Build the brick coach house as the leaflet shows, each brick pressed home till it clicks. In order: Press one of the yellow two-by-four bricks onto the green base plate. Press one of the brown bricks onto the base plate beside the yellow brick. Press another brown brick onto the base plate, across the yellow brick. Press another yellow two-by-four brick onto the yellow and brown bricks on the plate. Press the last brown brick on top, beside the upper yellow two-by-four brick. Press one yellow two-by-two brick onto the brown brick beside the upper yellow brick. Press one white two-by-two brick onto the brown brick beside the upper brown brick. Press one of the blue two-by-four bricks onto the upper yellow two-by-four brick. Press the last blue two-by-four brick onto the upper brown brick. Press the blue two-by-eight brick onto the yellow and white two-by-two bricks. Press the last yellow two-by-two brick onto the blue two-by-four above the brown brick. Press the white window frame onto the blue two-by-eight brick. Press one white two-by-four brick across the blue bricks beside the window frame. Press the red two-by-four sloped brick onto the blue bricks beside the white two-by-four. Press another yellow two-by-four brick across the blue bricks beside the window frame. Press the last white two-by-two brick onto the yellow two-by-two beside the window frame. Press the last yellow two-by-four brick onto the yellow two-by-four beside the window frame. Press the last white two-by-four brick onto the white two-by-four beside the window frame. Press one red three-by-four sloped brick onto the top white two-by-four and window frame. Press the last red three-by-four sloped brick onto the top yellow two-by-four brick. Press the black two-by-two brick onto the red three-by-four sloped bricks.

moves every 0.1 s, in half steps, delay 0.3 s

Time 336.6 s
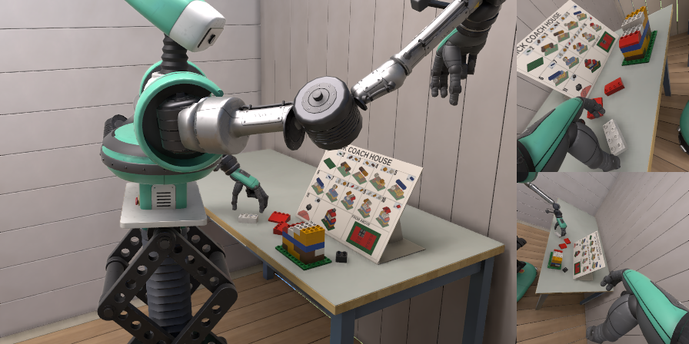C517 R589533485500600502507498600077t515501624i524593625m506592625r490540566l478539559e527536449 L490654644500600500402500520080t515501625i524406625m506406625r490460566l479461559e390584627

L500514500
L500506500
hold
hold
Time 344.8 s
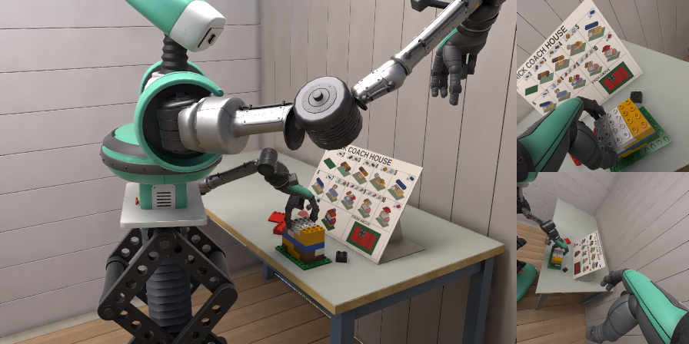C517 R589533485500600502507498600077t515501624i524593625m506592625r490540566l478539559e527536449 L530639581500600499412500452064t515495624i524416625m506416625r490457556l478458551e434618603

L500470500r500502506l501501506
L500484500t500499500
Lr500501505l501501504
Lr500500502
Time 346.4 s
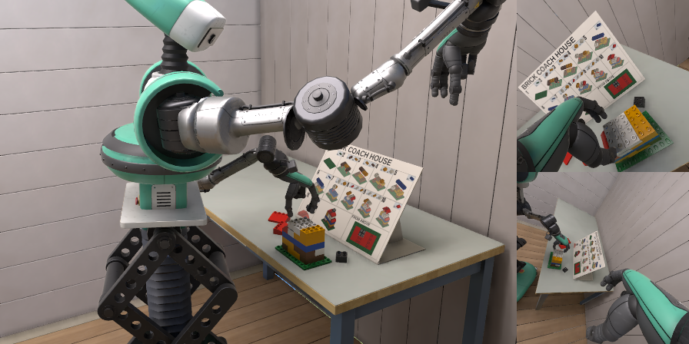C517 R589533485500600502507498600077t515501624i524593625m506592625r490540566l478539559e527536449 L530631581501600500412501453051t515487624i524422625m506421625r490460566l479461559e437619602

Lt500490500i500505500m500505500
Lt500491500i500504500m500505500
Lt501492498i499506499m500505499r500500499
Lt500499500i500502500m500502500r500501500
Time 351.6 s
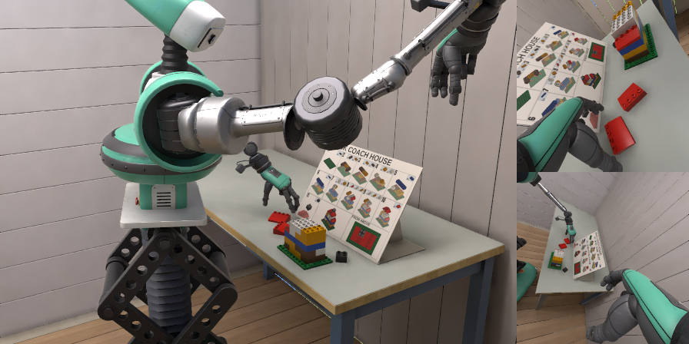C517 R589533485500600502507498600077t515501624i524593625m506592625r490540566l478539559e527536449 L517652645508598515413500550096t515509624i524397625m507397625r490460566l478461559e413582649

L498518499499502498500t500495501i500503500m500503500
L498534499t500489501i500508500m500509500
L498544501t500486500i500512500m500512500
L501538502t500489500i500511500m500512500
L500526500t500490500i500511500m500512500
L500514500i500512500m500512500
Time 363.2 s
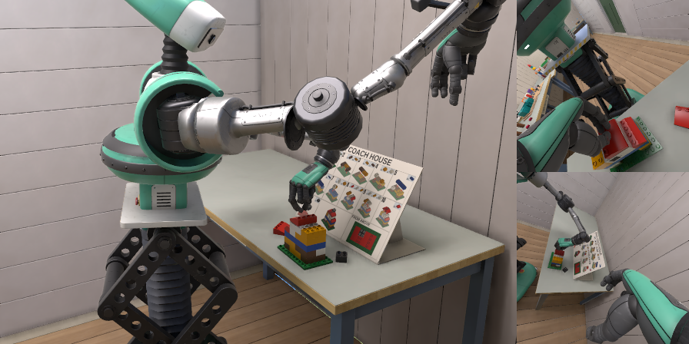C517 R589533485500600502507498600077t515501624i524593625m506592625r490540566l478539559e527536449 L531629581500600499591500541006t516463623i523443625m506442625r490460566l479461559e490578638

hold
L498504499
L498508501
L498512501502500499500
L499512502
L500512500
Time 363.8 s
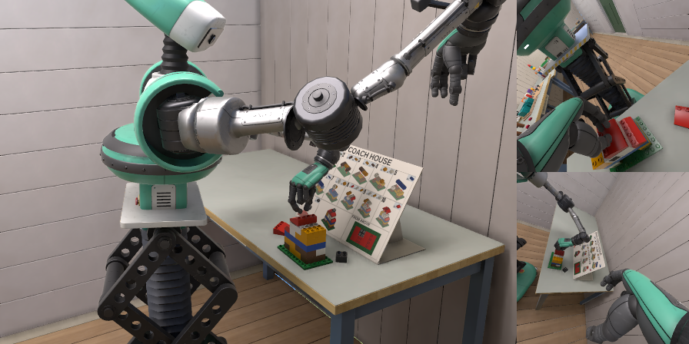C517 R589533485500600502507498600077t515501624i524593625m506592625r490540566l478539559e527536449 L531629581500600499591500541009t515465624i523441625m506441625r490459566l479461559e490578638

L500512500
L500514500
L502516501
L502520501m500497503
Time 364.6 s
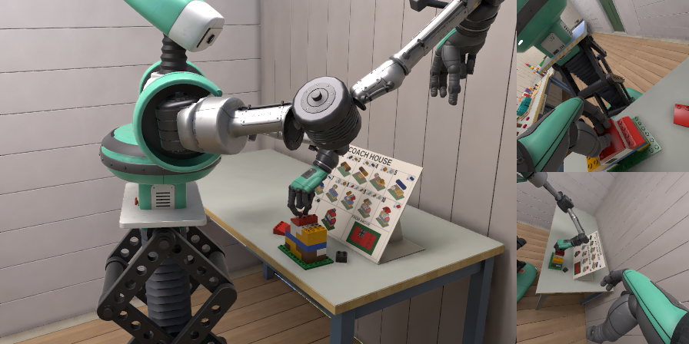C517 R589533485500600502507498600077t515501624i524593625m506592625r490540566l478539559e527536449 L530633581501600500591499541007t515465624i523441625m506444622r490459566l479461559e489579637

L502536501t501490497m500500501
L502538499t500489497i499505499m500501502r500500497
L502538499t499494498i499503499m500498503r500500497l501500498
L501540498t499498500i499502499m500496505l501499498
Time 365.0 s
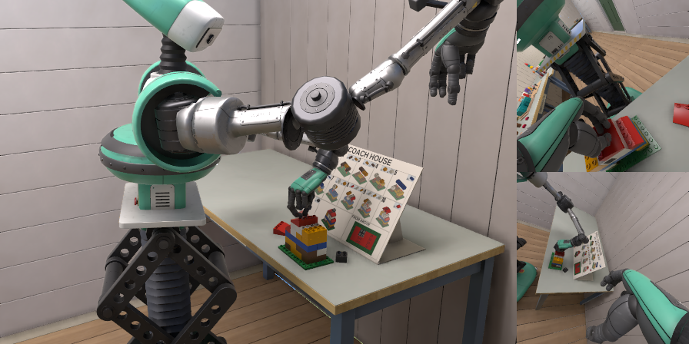C517 R588533485500600502507498600077t515501624i524593625m506592625r490540566l478539559e527536449 L530634581502600500591499541004t516462623i523443624m506444621r490460565l479460559e489579637

L502544499t499500500r500500497l500499498
L502500499t499501501i500501500m501494505r500500497l500500498
L506502502500500500500l500500498
Li500501500r500499497l500499498
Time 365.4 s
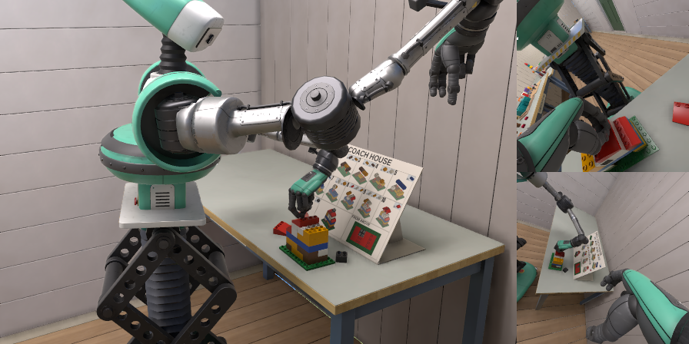C517 R588533485500600502507498600077t515501624i524593625m506592625r490540566l478539559e527536449 L531635581502600500591499541000t517454620i523445624m505449618r490460562l479460555e489580637

L502508501m500498503l500499498
hold
Lr499499499l500499499
R502502501 L500500500t499515503i501490501m501485506r500501509l501502508
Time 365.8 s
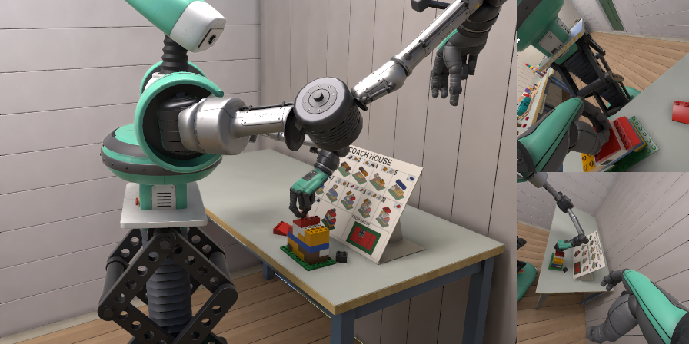C517 R589534485499600502507498600077t515501624i524593625m506592625r490540566l478539559e527536449 L532634581502600499591499541000t516456621i523445624m506447620r490460558l479459553e489580637

L500492500t499520503i501485501m501475506r500501509
L499474502t499524502i501481501m500472505
L499454504502498501500t500521501i500482501m500465501l500500502
L493444525502490501500t500519500i500482500m500478499e494460529
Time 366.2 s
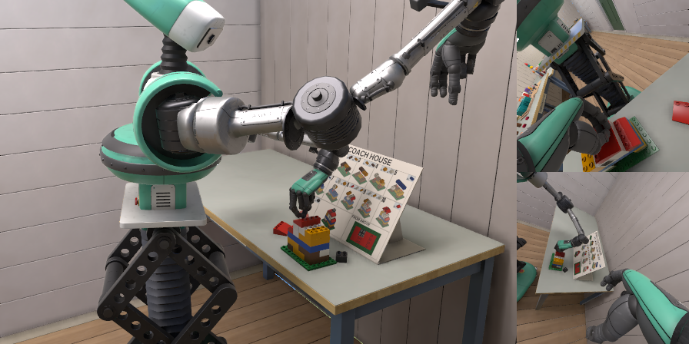C517 R589533485500600502507498600077t515501624i524593625m506592625r490540566l478539559e527536449 L531634581502600499591498541000t516459622i523443624m506448621r490459559l479459553e489580637

L482450555505478504500t500519500i500482500e471454552
L474462584507468506500t500518500i500482500m500492500e449460564
L468474599508462508500t500518499i500484500m500490500e433472562
L467494603508462508500
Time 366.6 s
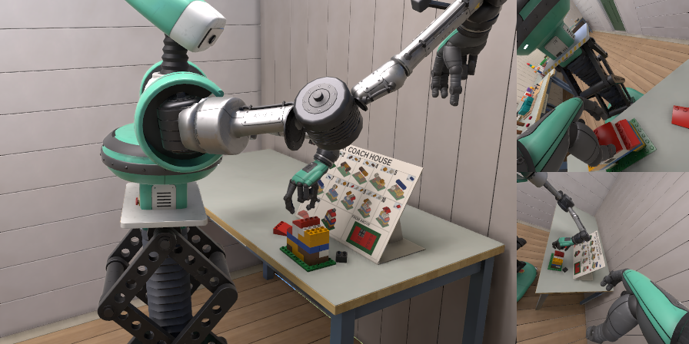C517 R589533485500600502507498600077t515501624i524593625m506592625r490540566l478539559e527536449 L531627582502600500590498543057t515486625i524420626m506409625r490460566l479461559e489576640

L468520597510464509500i500495499
L472552584510464509500
L478576569508462508500
L485592554506464508500
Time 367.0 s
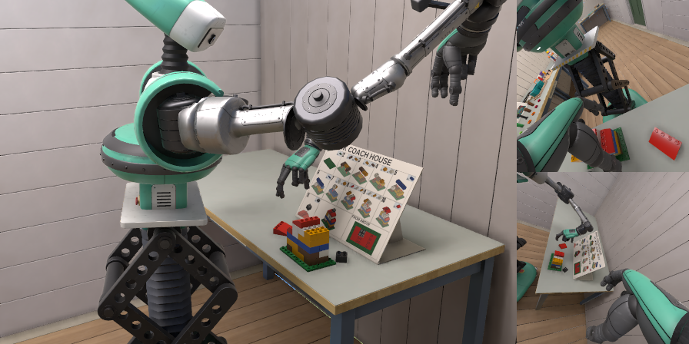C517 R589533485500600502507498600077t515501624i524593625m506592625r490540566l478539559e527536449 L525621601497600505577499563096t515508624i524398626m506398625r490460566l479461559e477569652

L490594543504466507500
L493584531505472505500
L495572524503478503500
L496554513502486501500
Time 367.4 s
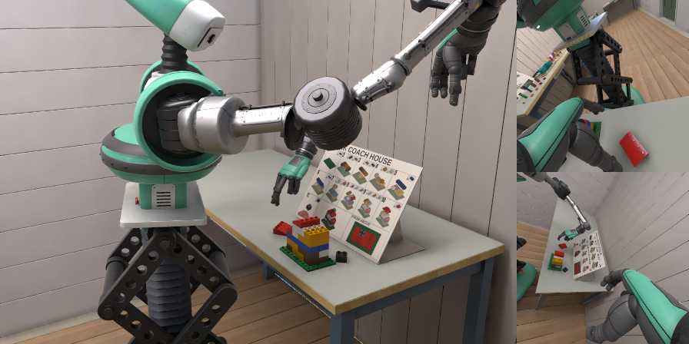C517 R589533485500600502507498600077t515501624i524593625m506592625r490540566l478539559e527536449 L520635616489599508559500581096t515510624i524399626m506397625r490460566l479461559e467571656

L498536508500492500500
L499518504
hold
hold
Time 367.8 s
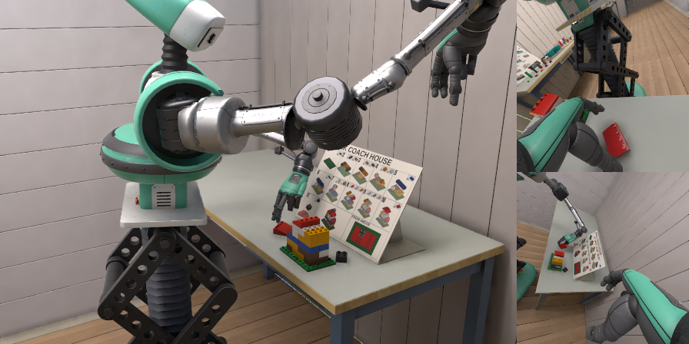C517 R589533485500600502507498600077t515501624i524593625m506592625r490540566l478539559e527536449 L519650621484598508545500589096t515510624i524399626m506397625r490460566l479461559e466575655

hold
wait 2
L502518499t500492500i500502499m500506500
L503534497501500498500t500487500i500507499m500512500
L501544498t500487500i500507499m500513500
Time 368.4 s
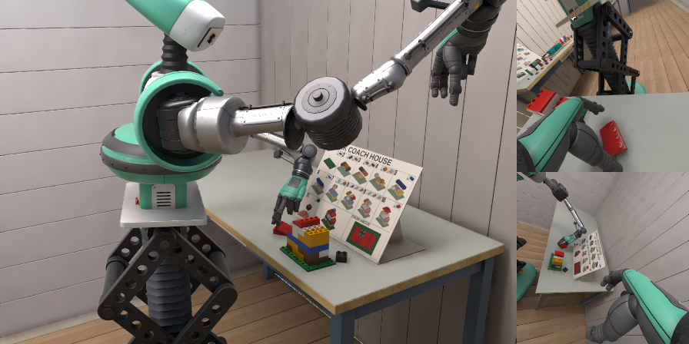C517 R589533485500600502507498600077t515501624i524593625m506592625r490540566l478539559e527536449 L519652621484598508544500590096t515510624i524399626m506397625r490460566l479461559e465576655

L500538500t500488500i500505498m500513500
L500528500t500487500i500507499m500512500
L501516498t500489500i500511500m500512500
Lt500501500i500513500m500501500
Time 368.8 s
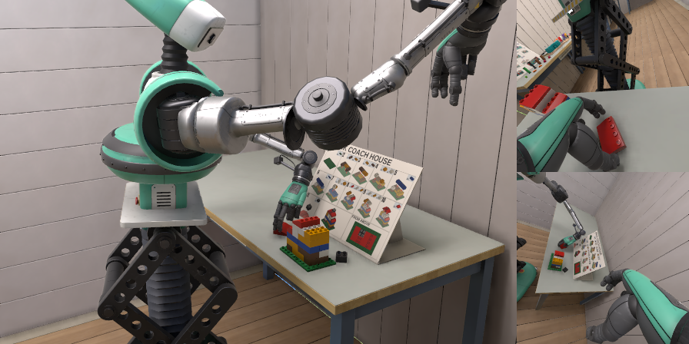C517 R589534485500600502507498600077t515501624i524593625m506592625r490540566l478539559e527536449 L520659621485599508544499590074t515497624i524408626m506409625r490460566l479461559e467578653

Lt500486499i500505500m500507499r500500499l500500499
Lt501468495i499509500m499514497r500500497l500500497
Lt503454488i498515499m499520495
Li498517498r500500497
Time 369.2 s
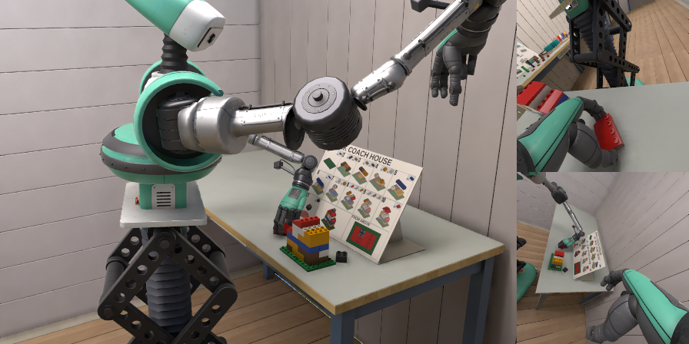C517 R589533485500600502507498600077t515501624i524593625m506592625r490540566l478539559e527536449 L520661621485599508544499590061t515492624i524417625m506416625r490460566l479461559e467580652

Lt504456487i499521497m500524494r500500497l501499498
Lt503457487l501499498
L500494500t503460489i499519497m500523494r500500497l501499498
L500484500t502464491i499517498m499520496r500500497l500500498
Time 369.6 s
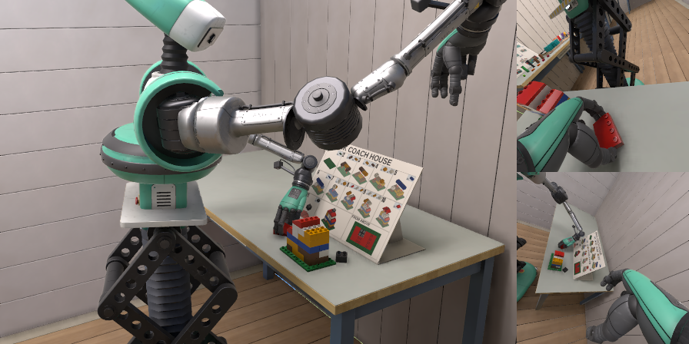C517 R589534485500600502507498600077t515501624i524593625m506592625r490540566l478539559e527536449 L520661621485599508544499590057t515488624i523415626m506416625r490460563l479461557e467580652

L499466502t502468493i499514499m499518497l500500498
L500448500t501472494i499512499m499516497r500499497l500500498
L501426498500502500500t501475495i499511499m500515497l500499498
L501404496t501476496i499510499
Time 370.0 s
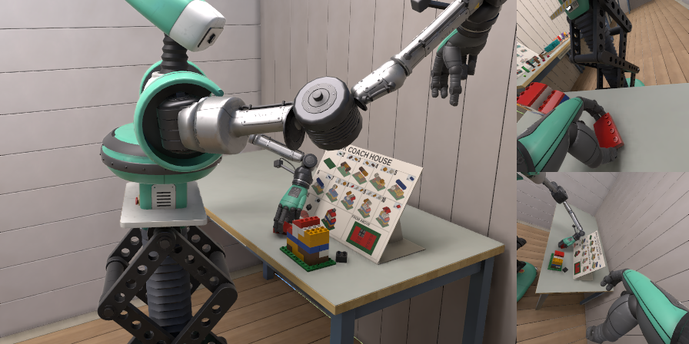C517 R589534485500600502507498600077t515501624i524593625m506592625r490540566l478539559e527536449 L520658621485599508544499590058t515488625i524416625m506416625r490460559l479460553e467578653

L506392487499512502500i499511499r499499499
L511390470499524502500t501473495i499512499m500516496l500499499e519470505
L519398449499538502500t501471495r499499499e546480490
L524412430499546502500t502468494i499514499m499517496r500498499
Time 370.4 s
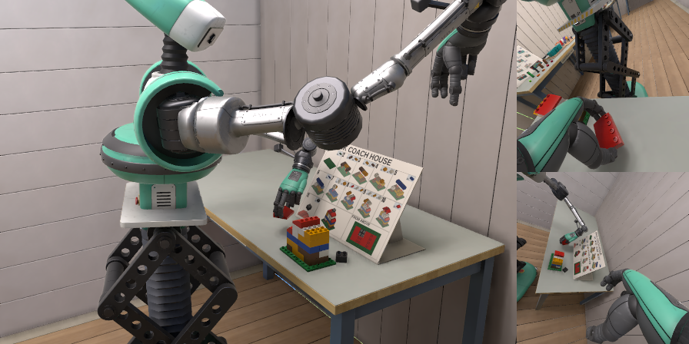C517 R589533485500600502507498600077t515501624i524593625m506592625r490540566l478539559e527536449 L520644621486599508545499589058t515489624i524415625m507416625r490459557l479459552e465574656

L531434411501546502500t502467493m499518496
L534460395502536501500i499515499e588502448
L537482386500526500500e587496442
L537496384500522500500e586500431
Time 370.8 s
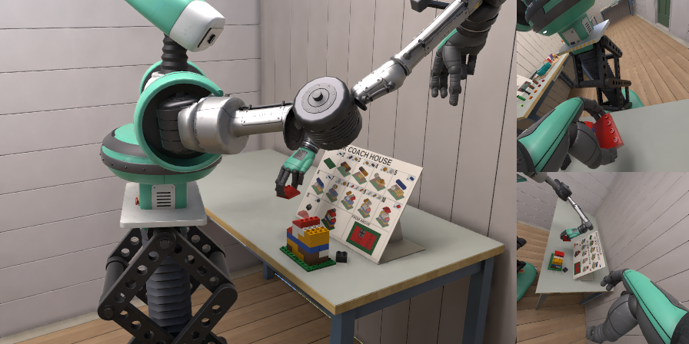C517 R589533485500600502507499600077t515501624i524593625m506592625r490540566l478539559e527536449 L524624610488599512567500574058t515489624i524416625m506416625r490457556l478458551e472570655

L537504386499522502500e582498423
L533506391500526500500e577492418
L531510407498526499500e564490422
L523516425498524499500e551488431
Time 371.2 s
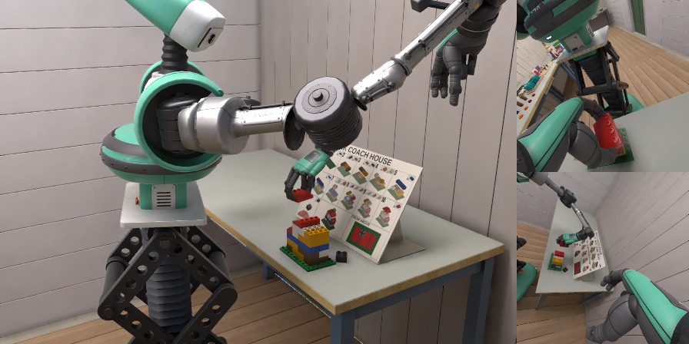C517 R589534485500600501507499600077t515501624i524593625m506592625r490540566l478539559e527536449 L531621588490598515580499560058t515489624i524416625m506416625r490457556l478458551e489570643

L514522452498518499500e534488452
L507520475
L502516492
L500508500
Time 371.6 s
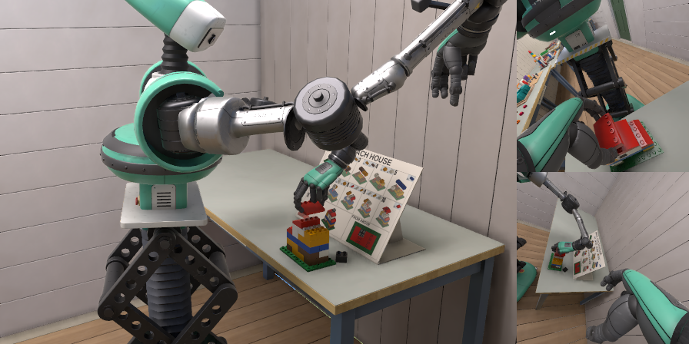C517 R589534485500600502507498600077t515501624i524593625m506592625r490540566l478539559e527536449 L536624570492598516589500546058t515489624i524416625m506416625r490457556l478458551e502569627

hold
hold
hold
hold
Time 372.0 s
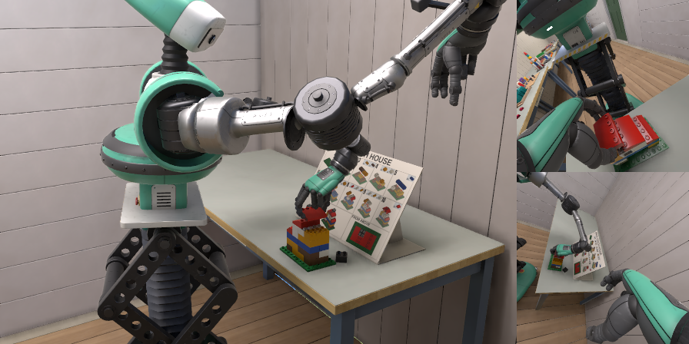C517 R589533485500600502507498600077t515501624i524593625m506592625r490540566l478539559e527536449 L537626568493598516590500543058t515489624i524416625m506416625r490457556l478458551e505568623

L500492500
L501488498
L507488491
L511496484
L511504484
L505510491501502498500
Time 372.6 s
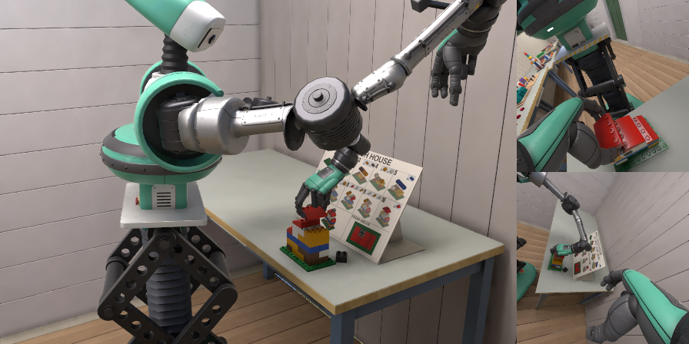C517 R589534485500600502507498600077t515501624i524593625m506592625r490540566l478539559e527536449 L537625568493598516590500543058t515489624i524416625m506416625r490457556l478458551e505568624

L501508498
hold
hold
hold
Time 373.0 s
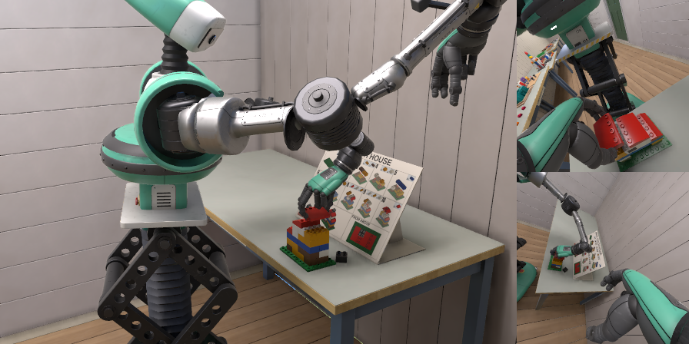C517 R589534485500600502507498600077t515501624i524593625m506592625r490540566l478539559e527536449 L539626566493598516590499543058t515489624i524416625m506416625r490457556l478458551e506568621

L500500500
hold
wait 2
L500512500
L500522500499500502500
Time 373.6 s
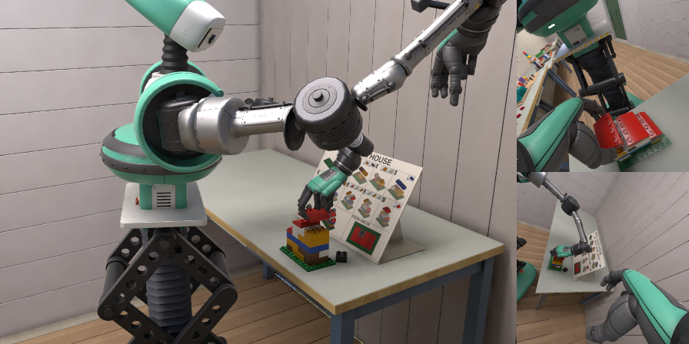C517 R589534485500600502507498600077t515501624i524593625m506592625r490540566l478539559e527536449 L539626566494598516590499543058t515489624i524416625m506416625r490457556l478458551e506568621

L498528501
L499526502
L499524504t501468493i499514499
L499522504
L497516503
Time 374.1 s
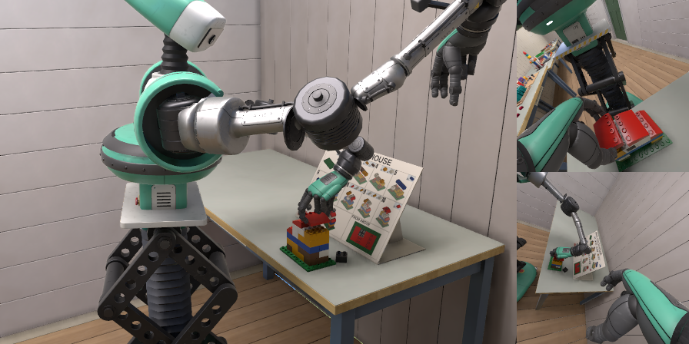C517 R589534485500600502507498600077t515501624i524593625m506592625r490540566l478539559e527536449 L539630566493598516590500543058t515489624i524416625m506416625r490457556l478458551e506570620

L498510501
L500506500
L500506500
hold
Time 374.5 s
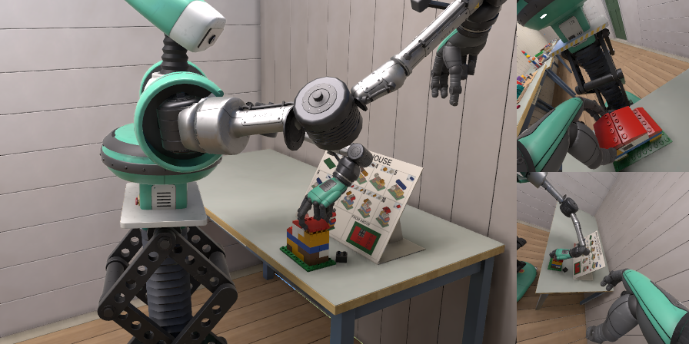C517 R589534485500600502507498600077t515501624i524593625m506592625r490540566l478539559e527536449 L538634566493598516590500543058t515489624i524416625m506416625r490457556l478458551e505572619

hold
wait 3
L500506500
L500510500
L500514500
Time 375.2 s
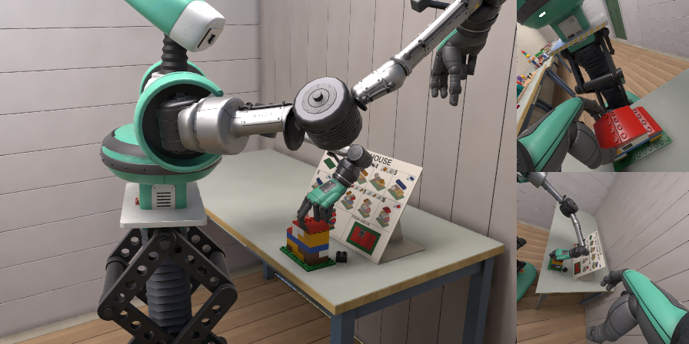C517 R589534485500600502507498600077t515501624i524593625m506592625r490540566l478539559e527536449 L538635566493598516590500543058t515489624i524416625m506416625r490457556l478458551e505572619

L500518500
L499522502
L499524502
L499522502
Lt500469494i499513499m500517497
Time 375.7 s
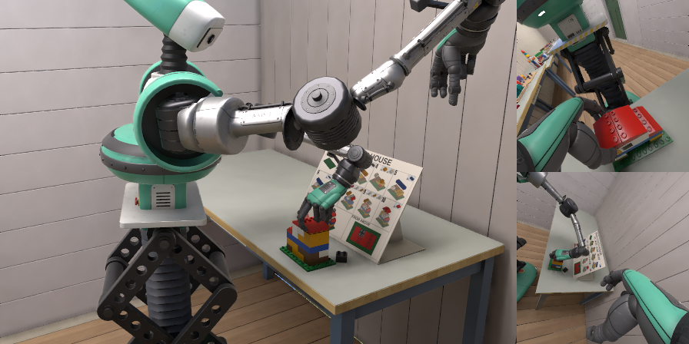C517 R589533485500600502507498600077t515501624i524593625m506592625r490540566l478539559e527536449 L538636566493598516590499543058t516489624i524416625m506416625r490457556l478458551e505572619

hold
hold
L500504500t500476497i499510500m500513498
L500502500t500492500i500503500m500504500
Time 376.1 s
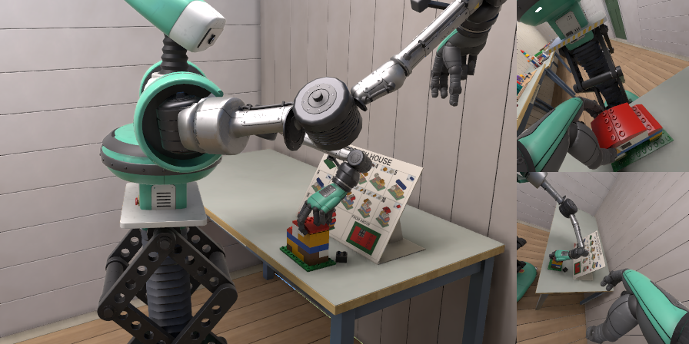C517 R589534485500600502507498600077t515501624i524593625m506592625r490540566l478539559e527536449 L538638566493598516590500543058t515489624i524416625m507416625r490457556l478458551e505573618

L499500502t500501500i500499500m500499500
L499498502t500501500i500499500m500499500
L500488500t500501500i500498500m500498500
L501472498t500502500i500498500m500498500e505484505
L501456498t500506500i500495500m500495500r500501501l500501501e506476508
L500450500t500510500i500492500m500492500r500501502
L498456499t500507500i500495500m500495500r500502506l501502505
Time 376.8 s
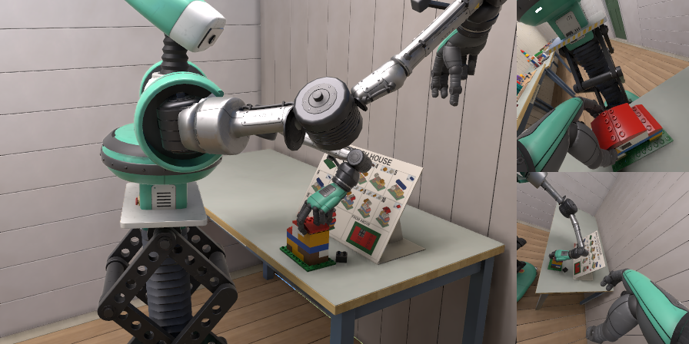C517 R589534485500600502507498600077t515501624i524593625m506592625r490540566l478539559e527536449 L538637566493598516590500543063t515491624i524414626m507414625r490457556l478458551e505573619

L500470500t500503500i500499500r500501504l500501504
L500484500t500499500r500501507l501501506
Lr500501505
Ll501501503
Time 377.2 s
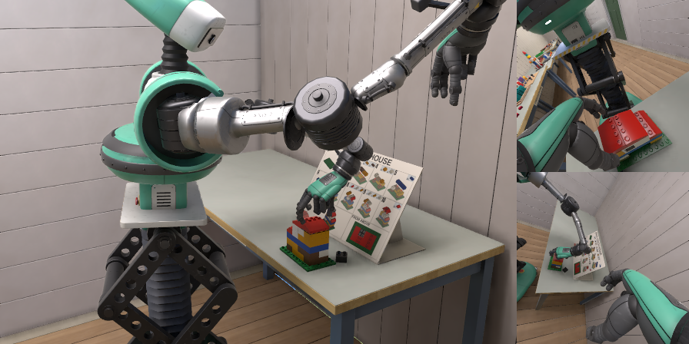C517 R589533485500600502507498600077t515501624i524593625m506592625r490540566l478539559e527536449 L538628566493598516590499543078t515500624i524407626m507407625r490459560l479460554e506569621

hold
Lr500500501l500500501
Ll500500501
hold
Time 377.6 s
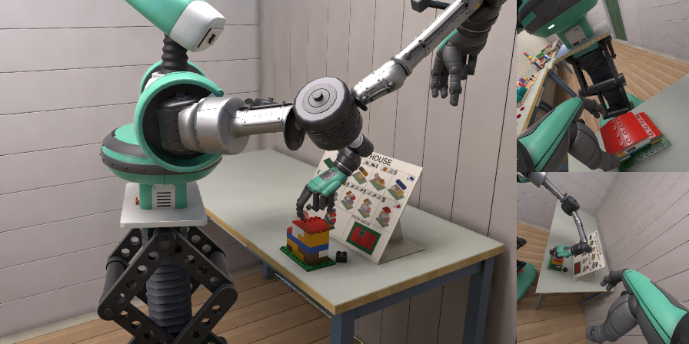C517 R589534485500600502507498600077t515501624i524593625m506592625r490540566l478539559e527536449 L538627566493598516590500543077t515499624i524408626m507407625r490460565l479461559e506568621

hold
L498502499494502498500t500495500i500505500m499506500
L499506498489502495500t500489500i500510500m499511500
L501508498486502492500t500488500i500511500m500512500
L501508496484502491500t500489500i500511500m500512500
L499508498483502493500t500490500i500512500m500512500
L499506498485502494500t500490500i500512500m500512500
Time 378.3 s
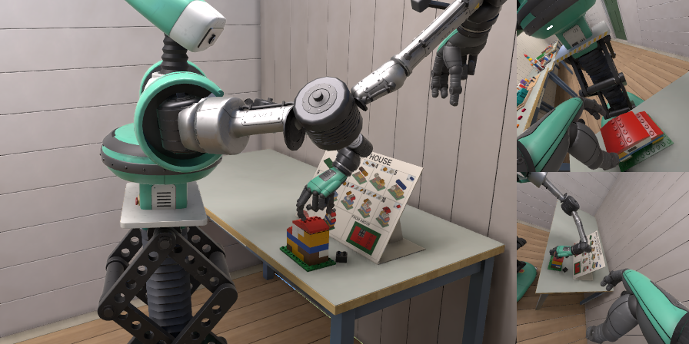C517 R589534485500600502507498600077t515501624i524593625m506592625r490540566l478539559e527536449 L538627566494599513591500542067t515495625i524413626m506413625r490460566l479461560e505569622

L501504498491502495500t500491500i500513500m500512500
Lt500490500i500513500m500512500
Lt500490500i500506500m500505500
Lt500490500i500505500m500505500
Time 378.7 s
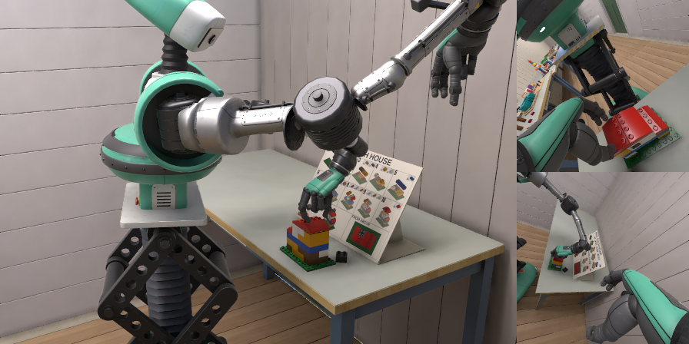C517 R589534485500600502507498600077t515501624i524593625m506592625r490540566l478539559e527536449 L539629565499600502591500541039t515481625i524428626m506428625r490460566l479461560e503571625

Lt501491498i499507498m500506498r500500499l500500499
Lt500499500i500502500m500503500r499500500l501500500
Lt500497499i499502499m500501499r499500500l501500500
L500502500t501489496i499505498m500504498r500500498l500500499
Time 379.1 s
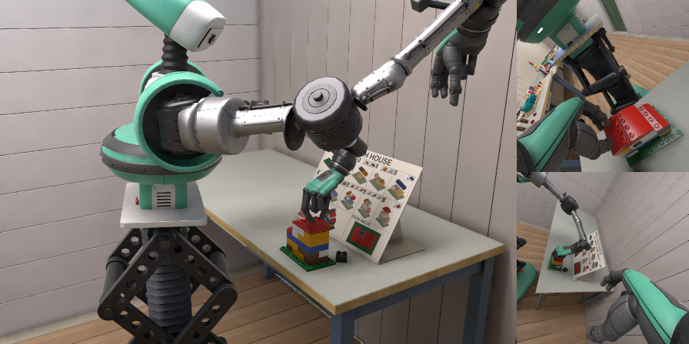C517 R589534485500600502507498600077t515501624i524593625m506592625r490540566l478539559e527536449 L539629564501600500592499540017t515470625i524438626m506438626r490460566l479461560e502571626

L500506500t500499500i500501500m500501500r501500500l500500501
L498510499t500494498i500502499m500503499r500500499l500500499
L498512501t500492497i499504499m500505498r500500497l501500497
L499512502t499504502i500496501m500497501r500500501l500500501
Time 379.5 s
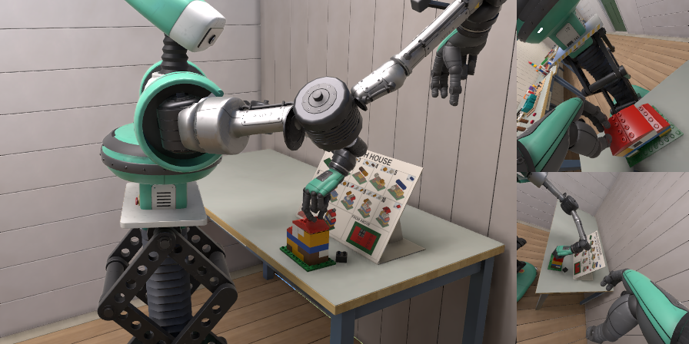C517 R589534485500600502507498600077t515501624i524593625m506592625r490540566l478539559e527536449 L539629565501600500592499540006t516463623i523443624m506442624r490460565l479461559e502571626

L500512500i501495502l500500501
L501512498r500500502
L500516500500498500500i501495502r500500501
L499520502i501494502
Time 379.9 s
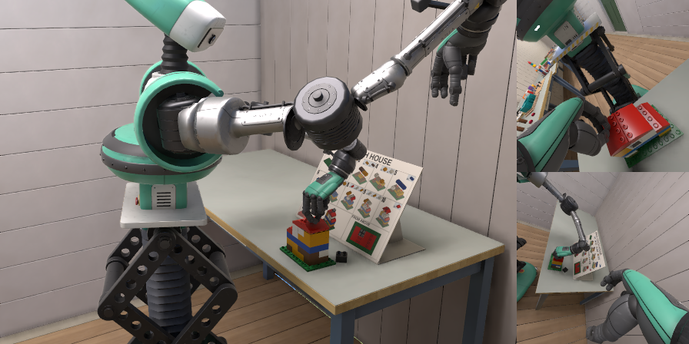C517 R589534485500600502507498600077t515501624i524593625m506592625r490540566l478539559e527536449 L539632565500600501592499540000t516457621i523446624m506446623r490460563l479461557e502572626

L499524504i501492502
L501526504i502491503
L500530506i502489504
L500534506i502488504
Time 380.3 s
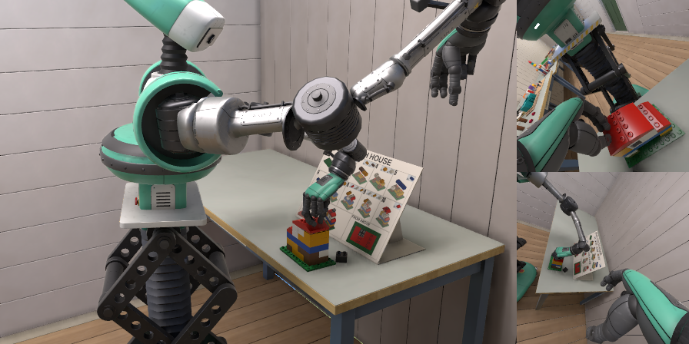C517 R589533485500600502507498600077t515501624i524593625m506592625r490540566l478539559e527536449 L539632564500600500591500541007t515465625i523446623m506441625r490460566l479461559e502573625

L500538506t501502500i502487504
L500540506i503485505
L500542508i504484505
L499546510i504482506
